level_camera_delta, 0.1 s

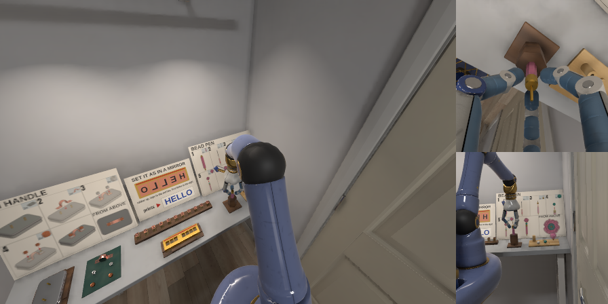R 23 612 520, -1 100 1, 82 0 57, 22, tips 0 -19 146, 17 10 147, -17 9 146. Base. Camera 729, 0 58 82, 100 0 0

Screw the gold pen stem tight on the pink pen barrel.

R500500500500450499499t500501500i500500500m500500500
